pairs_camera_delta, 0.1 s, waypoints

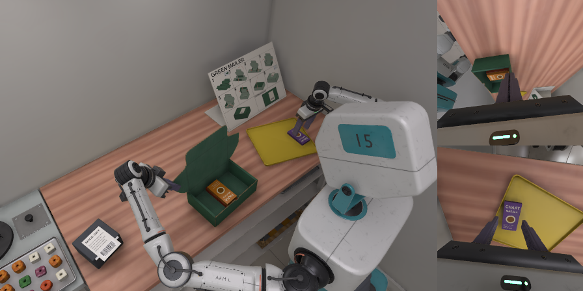R 384 -74 1483, -10 56 82, -81 44 -40, 66. L -155 149 1149, 42 26 87, -70 -52 49, 2. Base. Camera 1108, 0 -67 -74

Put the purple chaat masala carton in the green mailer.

R: position x=-1 y=+14 z=+15 rotation rx=+0.1 ry=-0.4 rz=-0.3 | L: position x=+1 y=+0 z=-1 rotation rx=-0.2 ry=-0.3 rz=-0.8 grip=-2 | base forward=+0 left=+0 turn_left=+0.0
